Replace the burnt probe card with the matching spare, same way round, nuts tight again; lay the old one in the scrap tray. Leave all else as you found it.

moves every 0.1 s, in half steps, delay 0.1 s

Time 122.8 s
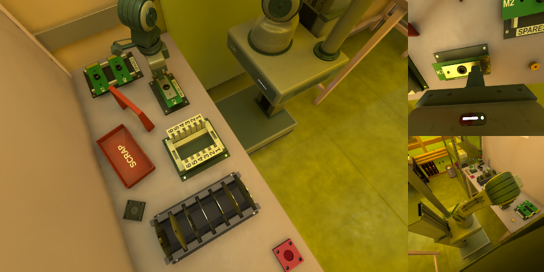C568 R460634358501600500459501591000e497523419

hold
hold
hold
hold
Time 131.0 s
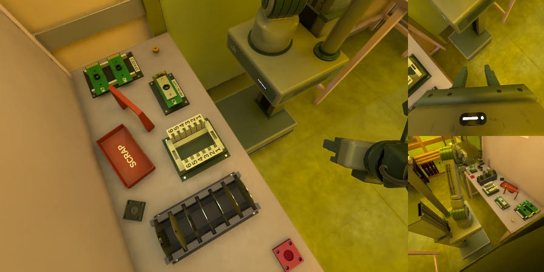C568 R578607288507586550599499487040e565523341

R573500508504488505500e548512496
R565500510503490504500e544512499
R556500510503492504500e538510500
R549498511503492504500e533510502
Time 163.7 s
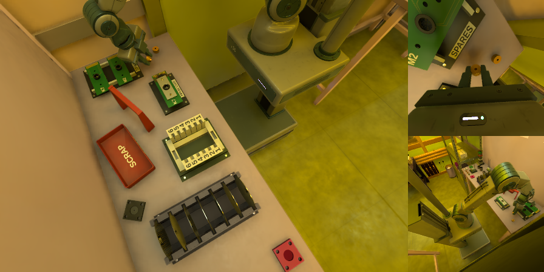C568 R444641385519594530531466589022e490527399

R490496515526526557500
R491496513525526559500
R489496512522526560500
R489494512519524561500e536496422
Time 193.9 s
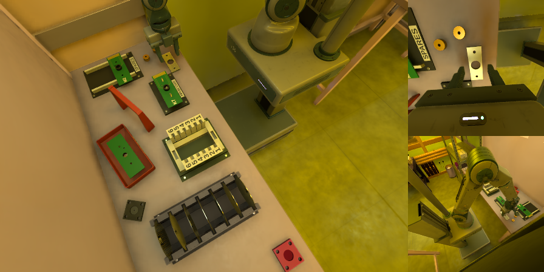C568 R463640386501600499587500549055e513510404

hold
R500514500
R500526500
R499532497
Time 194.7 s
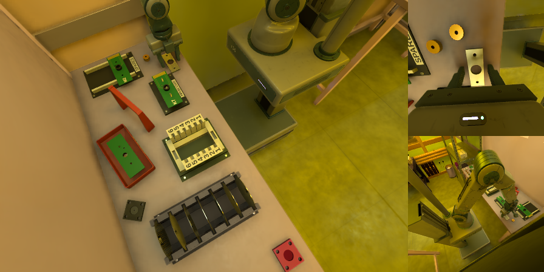C568 R463647386501600500587500549055e508513403

hold
R500500500500500500460
R500500500500500500460
R500500500500500500460
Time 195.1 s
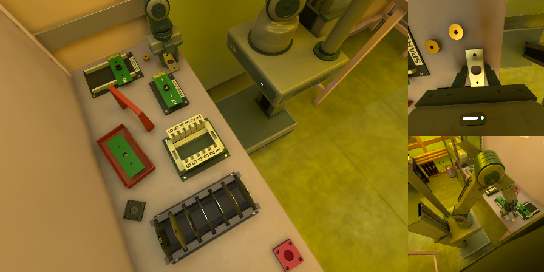C568 R463647386501600500587500549035e507514403

R500500500500500500490
R500500500500500500490
R500500500500500500490
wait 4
R500484500
R500464500
R502444496
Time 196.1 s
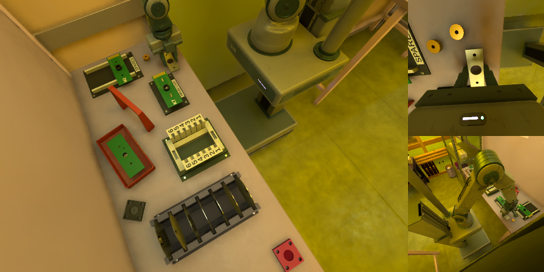C568 R463645386501600500587500549035e508513403

R502434488
R501436457
R502448426
R502470401
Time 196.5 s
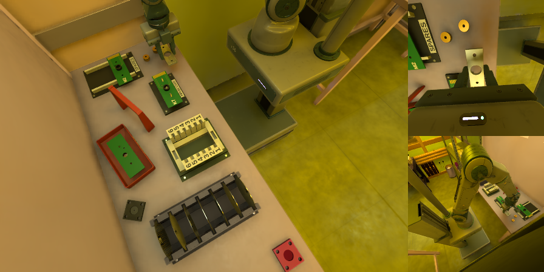C568 R464632380500600500587500549035e518508402

R501490394
R501502394500500500500
R502506401
R502514428
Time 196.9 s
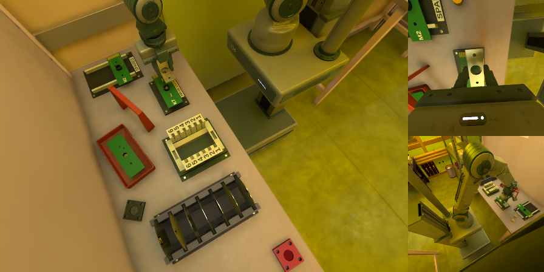C568 R464630358501600500587499549035e517509395

R502520458
R500516484499500502500
R500506496
R500500500
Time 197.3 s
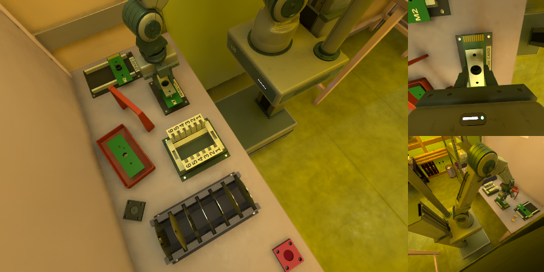C568 R465634350500600500587499549035e513512389

hold
hold
R500504500
R500508500
R500510500
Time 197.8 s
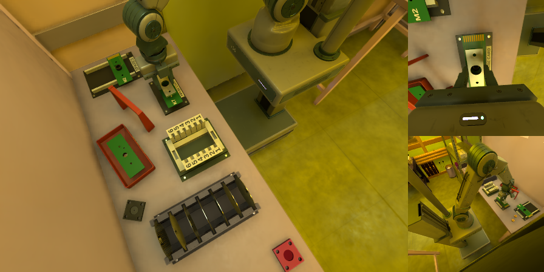C568 R465634350500600500587500549035e513512389

R500510500
R500506500
hold
hold
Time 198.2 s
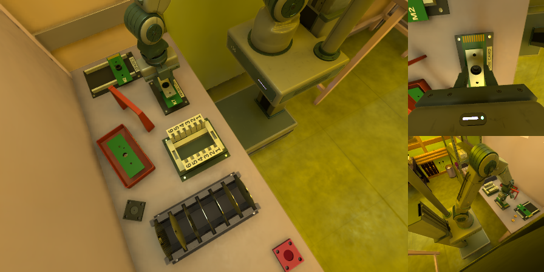C568 R464636350500600500587500549035e511512389

R500510500
R500518500
R500516500
R500508500500500500513
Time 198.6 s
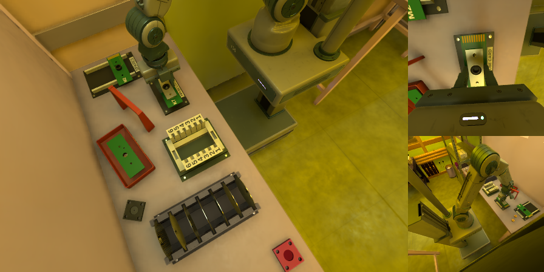C568 R465638350500600500587499549035e510513388

hold
hold
hold
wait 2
R500484500
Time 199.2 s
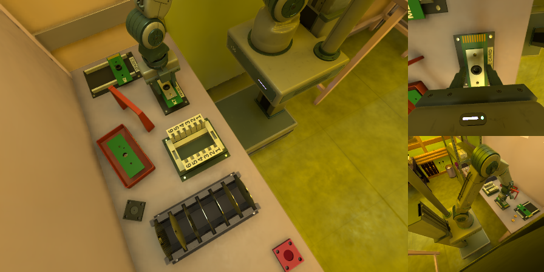C568 R464639350500600500587500549048e510514388

R498468504500504500500
R489462521500522500500
R477470542500546500490
R462484566500570500500
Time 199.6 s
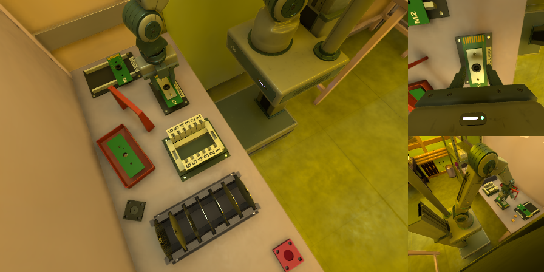C568 R464634352500600500590499544048e513512390

R453492582499588502500
R447498589499598502500
R445500593499602502500
R446502596500604500500
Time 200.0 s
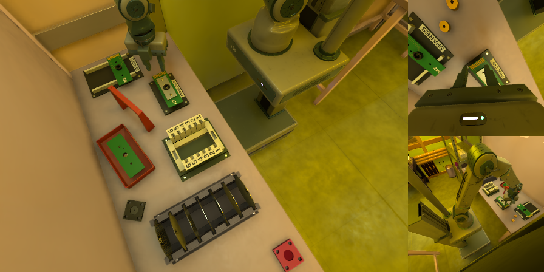C568 R454631367500600500599500485038e513511393

R447504594500600500500
R454516580500586500500
R463530564500570500500
R477538538500544500500
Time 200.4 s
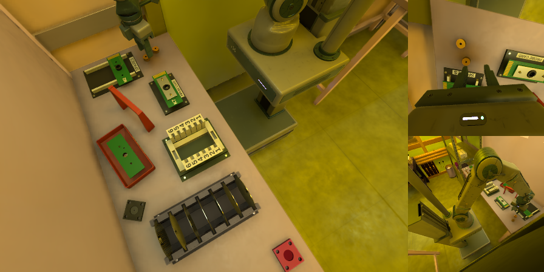C568 R443633386501600500565499424038e507514395

R490538518500520500500
R498524504
hold
R500500500
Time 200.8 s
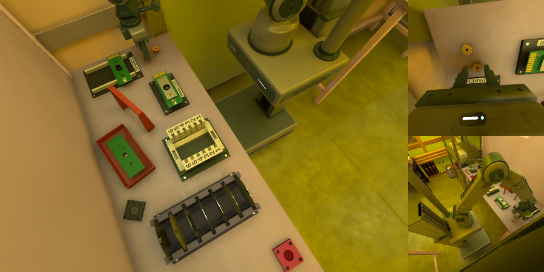C568 R440640391502600499548499412038e501518396

hold
R500502500
R498512495
R496526491499500502500
R495532493
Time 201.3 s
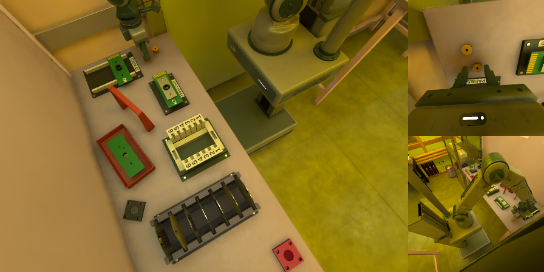C568 R440641391501600500548499413038e501518395

R499532497
R500520500
R501510498
R500502500
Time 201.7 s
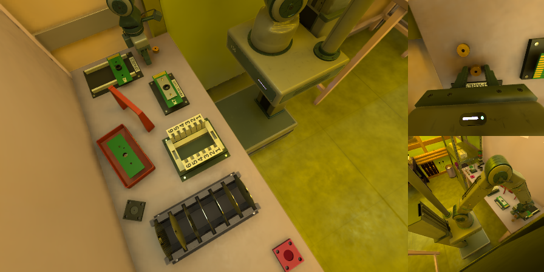C568 R439647390501600499548499412038e497521395

hold
R500500500500500500462
hold
hold
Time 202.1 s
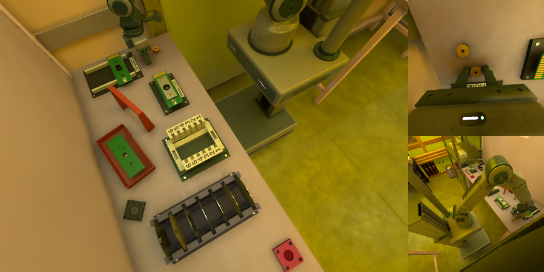C568 R439647390501600499548499412023e497521395

hold
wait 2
R500482500
R502464501502498501500
R505446496502488501500
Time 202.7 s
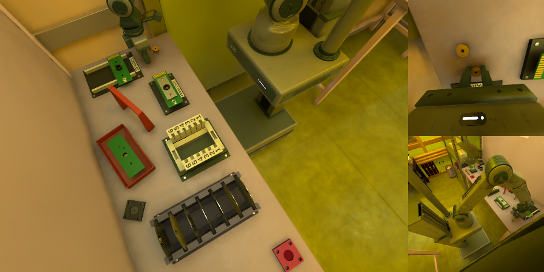C568 R439646390501600499548499412022e498521395

R508438489500472500500
R514442478501444498500
R522456469501416498500
R525474461501402498500
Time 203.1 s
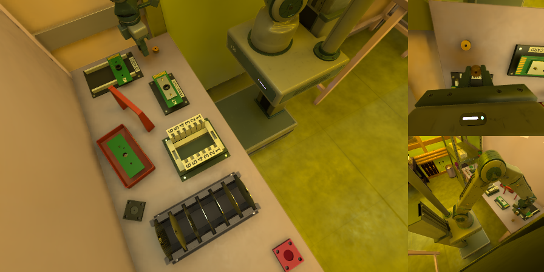C568 R441634388500600500566500425022e505515396

R526486460501396498500
R526494457501394498500
R526498457498394499500
R527500458498396499500
